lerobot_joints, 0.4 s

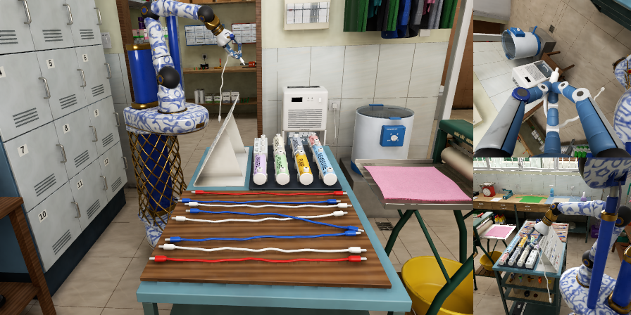R joints 3 -26 20 125 44 58 141, 327 241 1219, 27 57 -78, -70 -44 -56, 0, tips 0 -8 148, 5 3 147, -8 7 148. Torso joints 563. Base. Camera 1432 -1057 1345, -61 70 -37, 76 65 -4
{"j1.pos": 3.2, "j2.pos": -25.6, "j3.pos": 19.8, "j4.pos": 125.4, "j5.pos": 44.4, "j6.pos": 58.0, "j7.pos": 141.2, "grip.pos": 0, "thumb_x.pos": 0.0, "thumb_y.pos": -7.8, "thumb_z.pos": 147.7, "index_x.pos": 4.9, "index_y.pos": 3.2, "index_z.pos": 146.9, "middle_x.pos": -7.7, "middle_y.pos": 6.5, "middle_z.pos": 148.4, "t1.pos": 562.6, "forward.pos": 0.0, "left.pos": 0.0, "turn_left.pos": 0.0}

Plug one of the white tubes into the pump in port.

{"j1.pos": 3.2, "j2.pos": -25.8, "j3.pos": 19.8, "j4.pos": 125.5, "j5.pos": 44.4, "j6.pos": 58.1, "j7.pos": 141.3, "grip.pos": 0, "thumb_x.pos": 0.0, "thumb_y.pos": 0.0, "thumb_z.pos": 143.5, "index_x.pos": -2.7, "index_y.pos": -1.5, "index_z.pos": 142.1, "middle_x.pos": 2.9, "middle_y.pos": -1.7, "middle_z.pos": 142.1, "t1.pos": 562.6, "forward.pos": 1.1, "left.pos": 11.6, "turn_left.pos": -2.2}
